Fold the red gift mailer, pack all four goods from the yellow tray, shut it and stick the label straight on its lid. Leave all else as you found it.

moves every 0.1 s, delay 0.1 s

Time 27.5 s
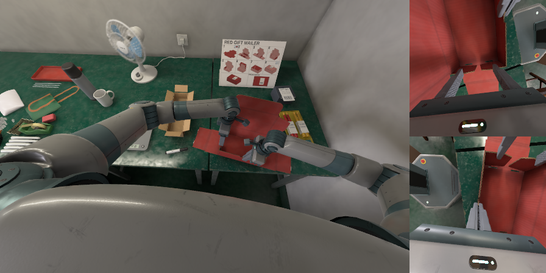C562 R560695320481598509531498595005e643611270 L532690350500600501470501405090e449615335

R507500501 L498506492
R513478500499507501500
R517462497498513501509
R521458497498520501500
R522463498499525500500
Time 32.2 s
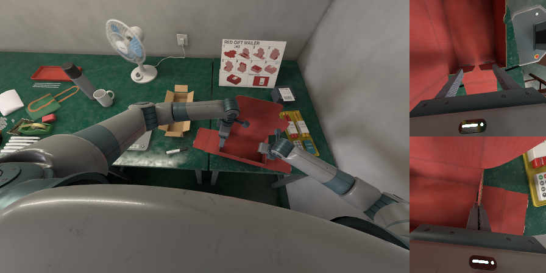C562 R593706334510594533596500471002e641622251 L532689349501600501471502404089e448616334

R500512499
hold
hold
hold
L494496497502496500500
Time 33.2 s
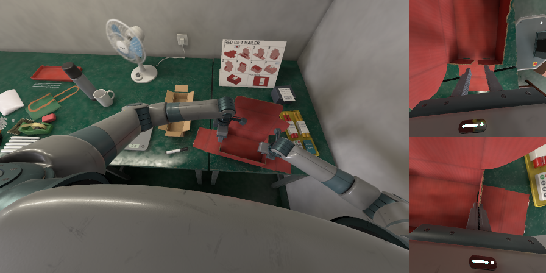C562 R593706335509594532596500471002e641622252 L527684349502600505489506401025e443617334

L456499505500461498500e460510485
L454502506499459497500e460510483
L454506508499459498500
L456510511499459498500
L460517516498459499500
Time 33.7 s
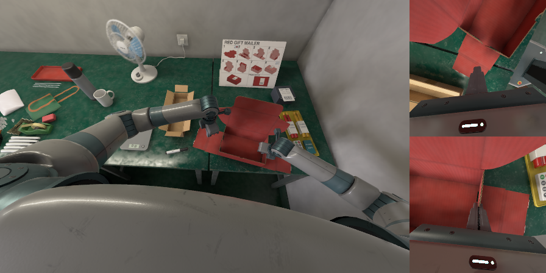C562 R593706335509594532596500471002e641622252 L510684351502600506542505409000e428621328

L464524521497460500500
L468529525497460500500
L469533527497461500500
L470534528497461500500
L472533527497463500500
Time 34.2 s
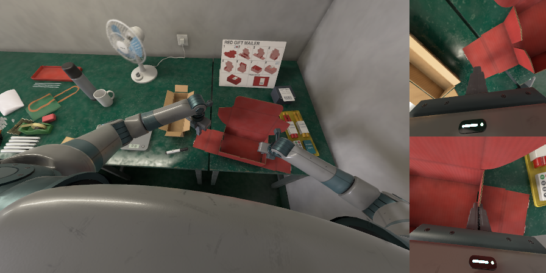C562 R593706335509594532596500471002e641622252 L497694360500600503583501444000e421626321

L479524520498472500500
L488513511499484500500
L495505504
hold
hold
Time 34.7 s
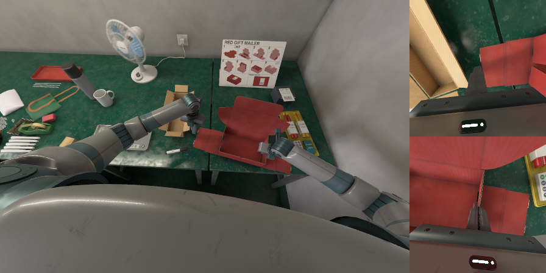C562 R593706335509594532596500471002e641622251 L490702366500600500596500471000e421628318

hold
hold
hold
L502500500
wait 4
L501507499
L501515500
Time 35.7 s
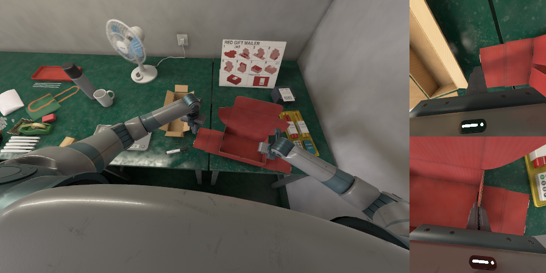C562 R593706335509594532596500471002e641622252 L490702367500600500596500471000e421628318

L501522500
L501522500
L503516499
L504509499
L506504498
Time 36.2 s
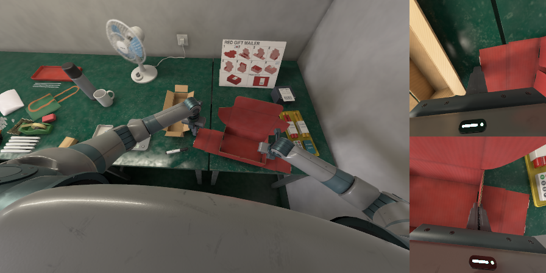C562 R593706335509594532596500471002e641622252 L491709366500600500596500471000e423630316

L507500498
L507496498
L507491498
L508483497
L511476496e499494508
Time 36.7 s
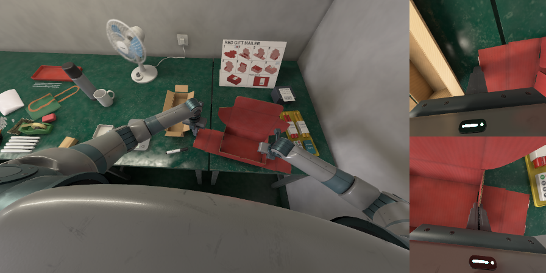C562 R593706335509594532596500471002e641622251 L492709366499600500596501471000e425630317

L516472495
L520469493
L525471492
L531474490
L537481488
